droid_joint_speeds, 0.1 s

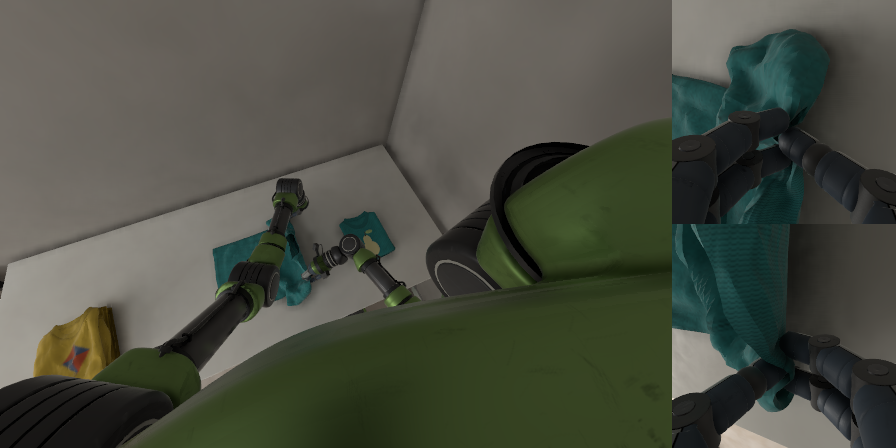R joints -13 -22 101 71 -74 84, 297 -3 73, 0 49 -87, 0 -87 -49, 0, tips 0 -6 146, 12 6 148, -12 5 146. L joints -30 27 55 7 -72 115, 580 -3 74, 13 49 -86, 1 -87 -49, 0, tips 0 6 145, 12 -6 148, -12 -2 145. Torso joints 736. Base. Camera 89 -25 940, 39 -17 -90, -39 -92 0

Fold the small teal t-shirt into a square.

[0.36, 0.05, -0.29, 0.14, -0.30, -0.39, 1.00, 0.000, 0.000, 0.000, 0.000, 0.000, 0.000, 0.000, 0.000, 0.000, -0.12, 0.38, -0.87, -0.15, 0.41, 0.12, 1.00, 0.000, 0.000, 0.000, 0.000, 0.000, 0.000, 0.000, 0.000, 0.000, 0.000, 0.000, 0.000, 0.00]
